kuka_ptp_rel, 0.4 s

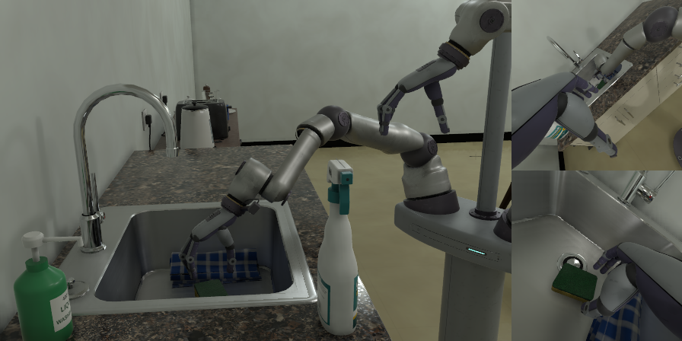R joints -3 64 62 -64 29 72, 780 -222 808, 6 11 -99, 92 -39 1, 74, tips 16 6 137, 27 96 138, 5 97 138, -16 97 134. L joints -35 9 91 -11 55 -9, 439 85 1158, -1 0 -100, -72 69 0, 106, tips 17 12 136, 28 -115 137, 6 -116 138, -18 -116 134. Camera 1336 766 1387, -55 -78 -28, -81 58 -3

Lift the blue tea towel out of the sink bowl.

R: PTP_REL {A1 0.89, A2 -4.63, A3 8.33, A4 -6.16, A5 9.39, A6 9.10}
R: GRIP(73.7)
